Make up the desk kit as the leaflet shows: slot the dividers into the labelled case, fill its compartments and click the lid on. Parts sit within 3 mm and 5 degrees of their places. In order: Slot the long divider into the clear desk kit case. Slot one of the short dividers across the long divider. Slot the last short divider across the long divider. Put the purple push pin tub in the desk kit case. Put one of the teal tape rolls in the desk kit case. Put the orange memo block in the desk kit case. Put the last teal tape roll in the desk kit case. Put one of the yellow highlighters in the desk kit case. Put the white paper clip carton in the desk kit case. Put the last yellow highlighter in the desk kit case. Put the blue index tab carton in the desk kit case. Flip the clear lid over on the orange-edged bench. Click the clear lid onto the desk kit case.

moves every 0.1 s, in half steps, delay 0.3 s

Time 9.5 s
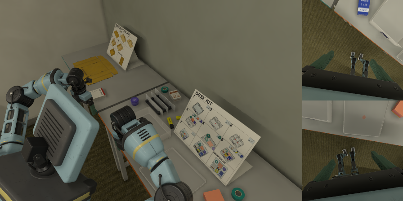C541 R471691384500600501581500441110e510662322 L403699466501600500581500442110e329666459

hold
R500494500e505510509 L500494500e504508505
R499482498e513522525 L499482498e509516514
R500468500502500499500e514520535 L499468498e513512514
R500456500e508508535 L500456500502500499500e517500511
R499448498e500486525 L500446500e520492508
R499448498e494464508 L499446498e516482503
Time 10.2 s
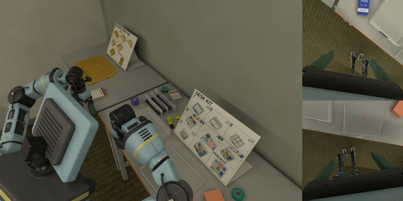C541 R471688384500600501581501441110e511664325 L403696466501600501581500442110e330668460

R500456500e495458498 L499456498e508474499
R500458500e495456498 L500458500e505466496
R500456500e494454496 L500456500e502460493
R500456500e494456496 L500456500e499458492
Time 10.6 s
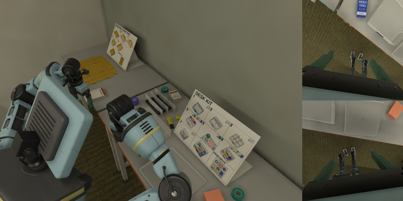C541 R471677384500600502581501441110e512661330 L403684466501600501581500442110e334666462

R498458501e492456496 L500458500e499458492
R501466502e494460494 L503468501e499462492
R501480502e497470492 L503484501e497470492
R503498503498500501500e499486496 L503498501498500501500
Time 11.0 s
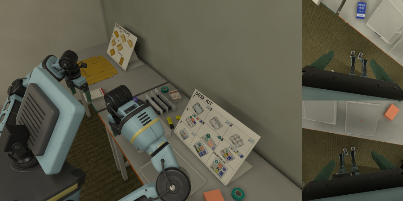C541 R471667384500600502581501441110e510651329 L403674466501600501581500442110e334657461

L501504502
hold
hold
hold
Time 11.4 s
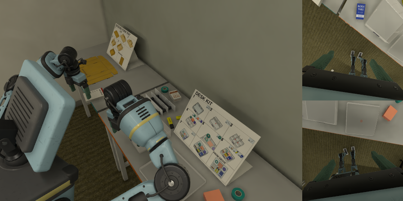C541 R471665384500600500581500441110e510645327 L403672466501600500581500442110e334651459

L500498500
B504502498
B512505493
B521509488
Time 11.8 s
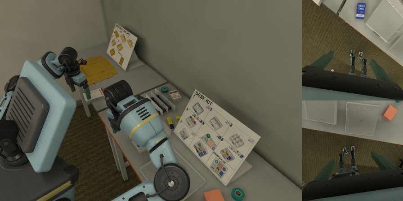C541 R471664384500600501581500441110e510645328 L403672466501600500581500442110e334652459

B529513484
B536517481
B543519477
B548521473
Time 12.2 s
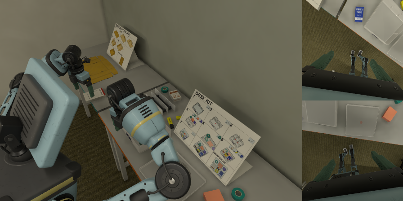C541 R474664388500600501579500439110e511645330 L408671472501600501580500440110e338652465

B553523470
B557525469
B561526467
B562527466
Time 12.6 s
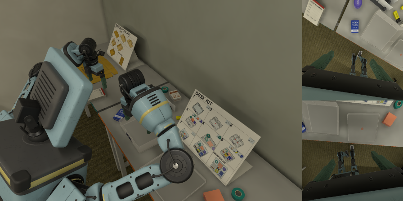C541 R483664402500600501574500433110e515645340 L423671490501600501575500434110e352652487

B562527466
B561526466
B560525467
B557524469
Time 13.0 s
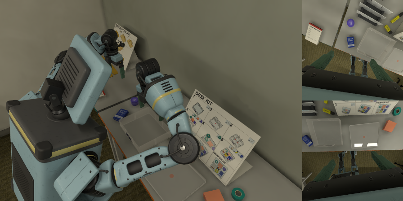C541 R496664420500600501567500426110e522645354 L446672514501600500568500426110e375652517

B553523471
B547521474
B541518477
B534515481
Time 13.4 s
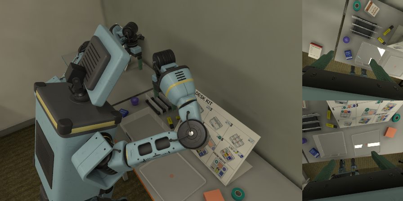C541 R512664435500600501559500420110e530645368 L471672533501600500560500420110e401652544

B527512485
B519509489
B511505494
hold
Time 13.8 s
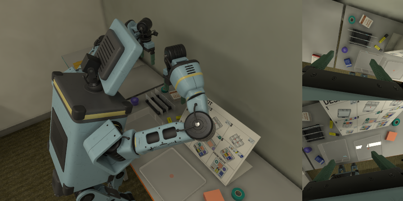C541 R523664444500600500554500416110e537645376 L489672545501600500555500416110e421652562

hold
hold
hold
hold
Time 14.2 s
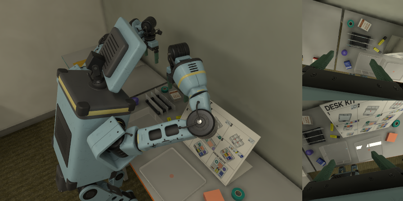C541 R525664446500600500553500415110e539645379 L493672548501600500553500415110e427652567

hold
hold
hold
L509516495500486500460e500498500
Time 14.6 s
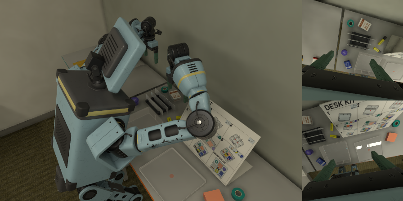C541 R525664446500600501553500415110e539645379 L493672547501600500553500415110e427652567

L520534491500472500460e502494499
L524540490500466500460e505490496
Re499498496 L524540490500466500472e504488494
L524542490500466500500e506484492
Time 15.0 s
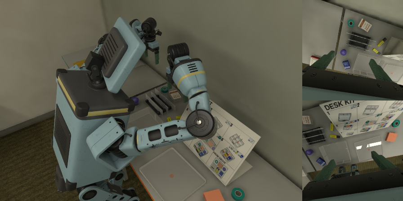C541 R525664446500600501553500415110e539645379 L494674547501600500559500420099e427652567

L524540490500464500500e510492492
L524536490499466498500e513498493
L524542490500466500500
L524542490500466500500
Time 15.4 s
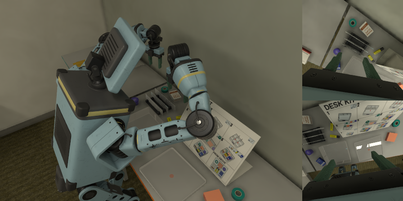C541 R525664446500600501553500415110e539645379 L500683544500600501579500438064e428649566

L524542490500466500500
L524540490500466500500
L524540490499466498500
L523540488499466498500
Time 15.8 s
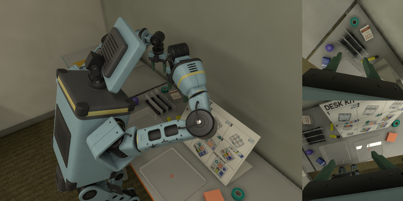C541 R525664446500600501553500415110e539644378 L505692542500600500592500461064e432650564

L524540490500464500500
L524540490500464500500
L523542488500466500500
L524540490502466499500
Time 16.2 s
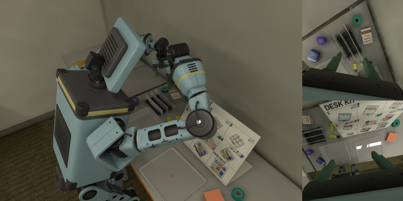C541 R525664446500600501553500415110e539644378 L510701539500600500599500487064e436654562

L524540490502466499500
L524540490499466498500
L523542488500466500500
L524540490500466500500
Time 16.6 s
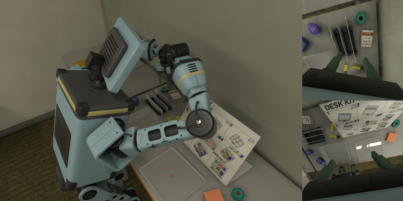C541 R525664446500600501553500415110e539644378 L516710537500600501599500514064e442657560

L524538490500466500500
L522534490500470500500
L516528492499476498500
L509516495
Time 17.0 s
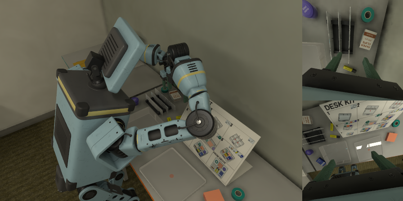C541 R525664446500600501553500415110e539644378 L521719535500600500592500540064e447662557

L502504499502496499500
hold
hold
hold
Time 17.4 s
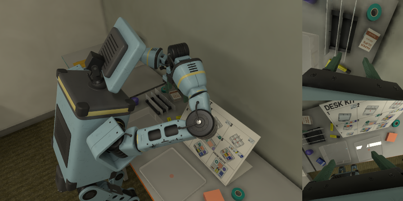C541 R525664446500600501553500415110e539644378 L524724533500600500585500553064e450665555

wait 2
L482520510498500501462
L463542521
L452554527498502501500
L452556527
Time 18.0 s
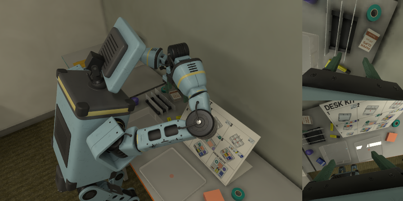C541 R525664446500600501553500415110e539644378 L524725533500600500585500553064e450665554

L464556519
L480554509
L492548503
L496540501
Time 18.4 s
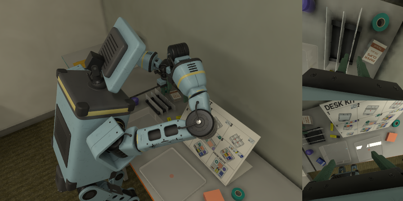C541 R525664446500600501553500415110e539644378 L514737539500600499585500552026e442670562

L500522500
hold
L500500500
L500500500500500500474
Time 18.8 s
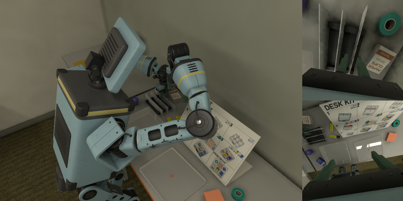C541 R525664446500600501553500415110e539644378 L512746540500600499585501552026e441675563

hold
hold
hold
hold
hold
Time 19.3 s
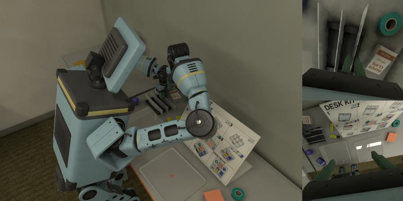C541 R525664446500600501553500415110e539644378 L512747540500600499585501552005e441675563

L500468500
L499434498
L499410496
L493408487e490448501
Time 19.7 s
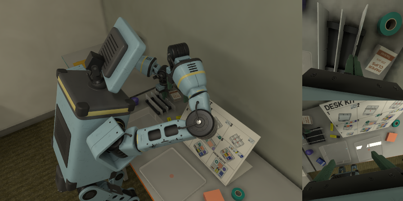C541 R525664446500600501553500415110e539644378 L512746540500600500585501553002e441675563

L479430457
L462462427
L454488410
L453500406
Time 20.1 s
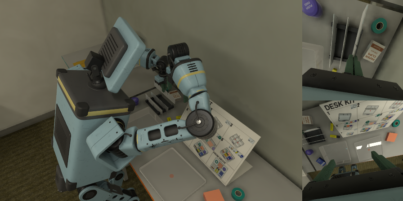C541 R525664446501600501553500415110e539644378 L511727537500600500585500553002e439666563

L451506403
L454506404
L454506404500502500500e527490480
L452506405e533486474
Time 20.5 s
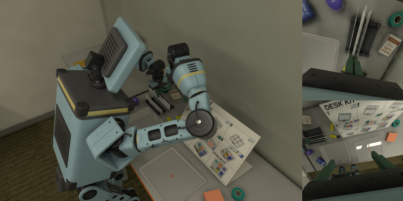C541 R525664446500600501553500415110e539644378 L501725518500600500585500552002e439663563

L452506405
L452506405498500501500
L453506408
L455506414
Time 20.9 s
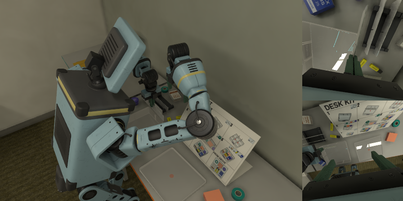C541 R525664446500600501553500415110e539644378 L490726496500600501586499552002e445661559

L465504430
L477502451e527492467
L488502477
L495500493
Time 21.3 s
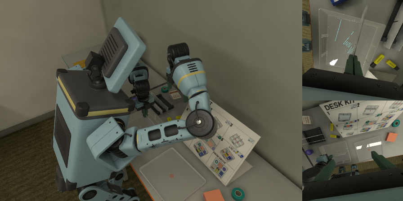C541 R525664446500600501553500415110e539644379 L480727476500600500586500552002e454660550

L500500500
hold
hold
hold
